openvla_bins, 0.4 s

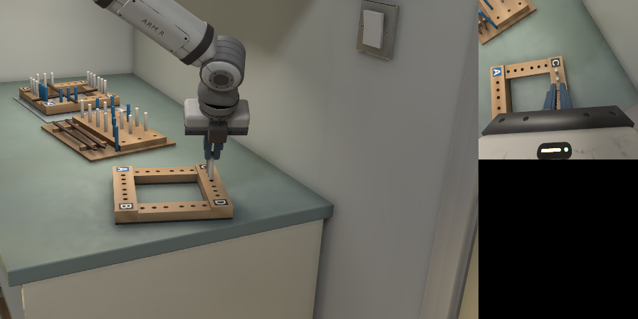R -51 -14 1181, -11 63 77, 99 0 14, 6. Base. Camera 1303, 5 -93 -36

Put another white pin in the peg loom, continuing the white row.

127 133 131 128 128 128 0 128 128 128
